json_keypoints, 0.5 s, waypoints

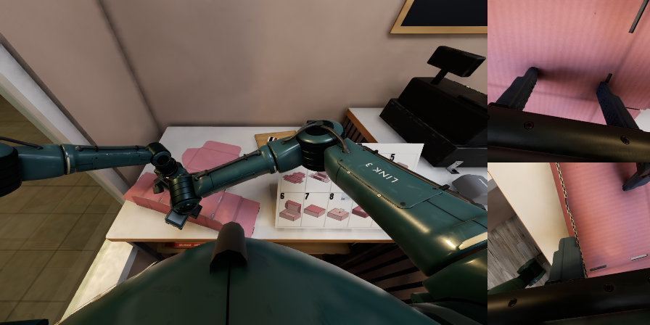R 359 171 78, 23 29 -93, 91 -40 10, 0. L 517 229 16, 13 -5 -99, 39 92 0, 80. Base. Head -4 47. Camera 106 -6 575, 68 -4 -73, -6 -100 0
{"right": {"points": [331.5, 135.5, 188.9, 349.8, 174.7, 76.6, 368.0, 166.7, 78.5]}, "left": {"points": [502.0, 235.5, 134.7, 536.7, 274.9, 15.8, 497.6, 183.1, 15.9]}, "base": [0.0, 0.0, 0.000], "head": [-0.063, 0.817]}

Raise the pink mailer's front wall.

{"right": {"points": [307.7, 140.9, 184.5, 306.4, 168.5, 67.3, 325.3, 161.1, 67.1]}, "left": {"points": [500.3, 237.2, 120.0, 534.4, 276.2, 0.7, 494.3, 184.6, 1.3]}, "base": [0.0, -0.1, 0.000]}
